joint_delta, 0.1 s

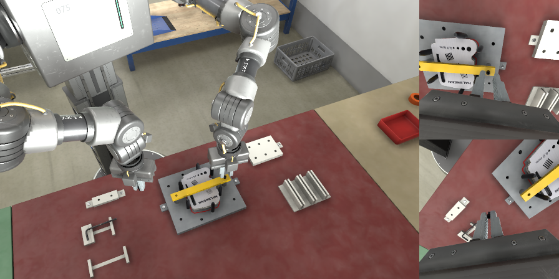R joints 96 12 -120 110 -61 -3 -128, 445 -110 109, -1 0 -100, 73 69 -1, 8. L joints 88 13 -111 79 -69 1 133, 560 131 86, 0 1 -100, 42 91 0, 18. Torso joints 858. Camera 914 -245 911, -47 40 -79, 63 78 2

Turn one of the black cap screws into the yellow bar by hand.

R501424495366515563328492 L485495496487512491493500
